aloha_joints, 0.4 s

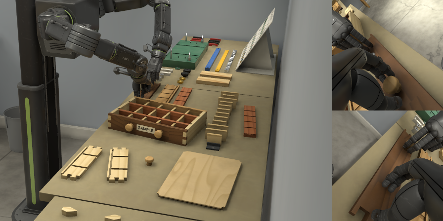R joints 98 51 -122 122 97 -35 -29, 380 -103 25, 0 -6 -100, 0 100 -6, 38, tips 13 14 104, 20 64 105, 5 64 105, -8 34 56, -18 33 50. L joints 106 39 -130 118 116 -27 -45, 384 68 33, 1 3 -100, 14 99 3, 30, tips 12 -18 105, 20 -61 106, 4 -60 106, -9 -36 48, -19 -35 44. Torso joints 719. Base. Camera 884 -1865 720, -20 91 -38, 97 23 4
[1.846, 0.683, -2.277, 2.059, 2.022, -0.478, -0.790, 0.37, 0.012, -0.018, 0.105, 0.020, -0.061, 0.106, 0.004, -0.060, 0.106, -0.009, -0.036, 0.048, -0.019, -0.035, 0.044, 1.704, 0.884, -2.126, 2.132, 1.686, -0.602, -0.502, 0.47, 0.013, 0.014, 0.104, 0.020, 0.064, 0.105, 0.005, 0.064, 0.105, -0.008, 0.034, 0.056, -0.018, 0.033, 0.050, 0.719, 0.000, 0.000, 0.000]

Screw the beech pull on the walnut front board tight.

[1.928, 0.695, -2.381, 2.219, 1.161, -0.331, 0.392, 0.37, 0.012, -0.017, 0.105, 0.020, -0.061, 0.105, 0.004, -0.059, 0.106, -0.009, -0.036, 0.049, -0.018, -0.036, 0.045, 1.701, 0.872, -2.135, 2.123, 1.668, -0.605, -0.489, 0.48, 0.013, 0.014, 0.104, 0.021, 0.065, 0.106, 0.004, 0.066, 0.106, -0.009, 0.034, 0.055, -0.018, 0.033, 0.050, 0.718, 0.000, 0.000, 0.000]
